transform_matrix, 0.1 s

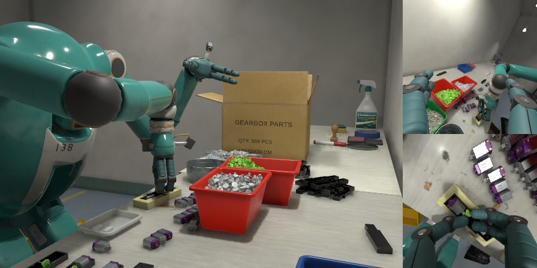R 368 34 24, 0 -1 -100, 67 -74 1, 4, tips 0 -11 129, 12 10 131, -12 10 131. L 406 271 316, 56 -82 -7, -78 -56 27, 126, tips 0 75 145, 12 -74 147, -12 -74 147. Camera 816 -807 316, -37 91 -16, 93 38 0
right matrix: 0.743 0.669 -0.004 0.368 0.669 -0.743 -0.011 0.034 -0.010 0.006 -1.000 0.024; gripper: 0.004; thumb: 0.000 -0.011 0.129; index: 0.012 0.010 0.131; middle: -0.012 0.010 0.131
left matrix: 0.258 -0.784 0.564 0.406 0.095 -0.561 -0.823 0.271 0.962 0.266 -0.070 0.316; gripper: 0.126; thumb: 0.000 0.075 0.145; index: 0.012 -0.074 0.147; middle: -0.012 -0.074 0.147

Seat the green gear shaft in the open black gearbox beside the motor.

right matrix: 0.744 0.669 -0.003 0.368 0.669 -0.744 -0.011 0.034 -0.010 0.006 -1.000 0.024; gripper: 0.000; thumb: 0.000 -0.007 0.129; index: 0.012 0.005 0.130; middle: -0.012 0.005 0.130
